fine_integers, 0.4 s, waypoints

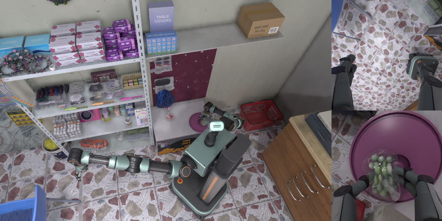R 358 -463 420, -1 7 -100, 98 18 0, 40, tips 0 -33 145, 12 22 145, -12 26 147. L 479 658 975, 0 0 -100, 0 -100 0, 126, tips 0 75 145, 12 -74 147, -12 -74 147. Camera -185 638 2286, 40 -40 -82, -71 -70 0
35836,-46347,41994,-19723,-23749,-730,3986,0,-3293,14511,1152,2230,14514,-1152,2575,14691,47857,65812,97469,31414,-40,-8,12610,0,7514,14544,1151,-7409,14653,-1152,-7409,14653

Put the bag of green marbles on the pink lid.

35580,-46322,41424,-19726,-23670,-649,2431,0,-1893,14213,1152,1483,14437,-1151,1513,14381,47871,65755,97527,31427,-40,0,12610,0,7515,14544,1152,-7410,14652,-1151,-7410,14652
